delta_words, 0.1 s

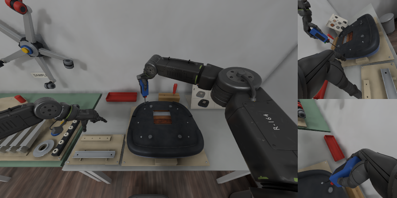R -34 361 510, -1 100 0, -49 0 87, 36, tips 15 13 105, 17 62 106, 3 62 105, -11 61 102, -23 58 92. L -266 432 279, 0 100 0, -85 0 -53, 61, tips 12 10 103, 13 -89 104, 5 -36 62, -8 -34 56, -18 -33 50. Base. Head 0 42. Camera 1443, 0 67 74, 100 0 0

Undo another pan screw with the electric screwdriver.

R left 3 down 17 near 3 close 15t499523495i500488497m500492497r500497499l500500500 L right 0 tipaway 0 close 1t500500500i500500501m500500500r500500500l500500500 B500500500
